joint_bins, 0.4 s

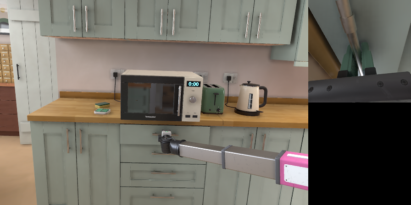R joints 47 81 199 219 -97 -48 11, 570 -876 774, -8 -100 -1, 0 1 -100, 11. Camera 787 493 1284, -10 -97 -22, -100 9 3

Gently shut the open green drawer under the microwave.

130 128 131 131 128 130 128 0
